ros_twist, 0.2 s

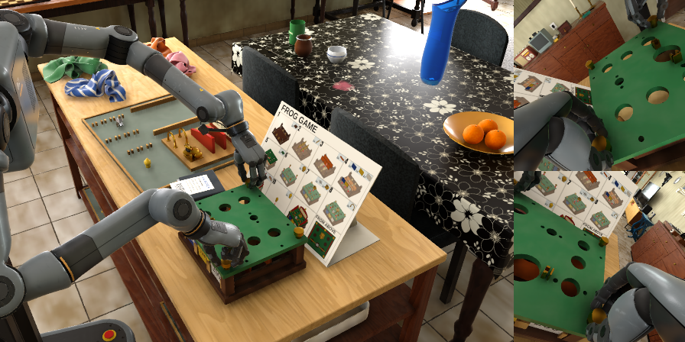R 496 -294 132, 0 0 -100, 100 -2 0, 17, tips 17 30 123, 25 63 125, 6 64 125, -14 43 56. L 634 -9 129, 0 0 -100, -44 90 0, 17, tips 18 -31 123, 25 -64 124, 6 -63 124, -14 -43 56. Base. Camera 327 -1125 983, 23 78 -58, 96 -29 -1

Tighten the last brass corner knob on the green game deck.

right_twist: {linear: {x: 0.002, y: -0.004, z: -0.007}, angular: {x: 0.01, y: -0.02, z: 0.11}}
right_gripper: {position: 0.004}
right_thumb: {thumb_x: -0.011, thumb_y: -0.053, thumb_z: 0.013}
right_index: {index_x: 0.003, index_y: 0.031, index_z: 0.006}
right_middle: {middle_x: 0.000, middle_y: 0.040, middle_z: 0.013}
right_ring: {ring_x: 0.000, ring_y: 0.000, ring_z: 0.000}
left_twist: {linear: {x: 0.001, y: -0.001, z: -0.002}, angular: {x: 0.00, y: 0.00, z: 0.11}}
left_gripper: {position: 0.003}
left_thumb: {thumb_x: -0.003, thumb_y: 0.084, thumb_z: 0.028}
left_index: {index_x: 0.005, index_y: -0.046, index_z: 0.011}
left_middle: {middle_x: 0.000, middle_y: -0.048, middle_z: 0.018}
left_ring: {ring_x: 0.000, ring_y: 0.000, ring_z: 0.000}
cmd_vel: {linear: {x: 0.000, y: 0.000}, angular: {z: 0.00}}
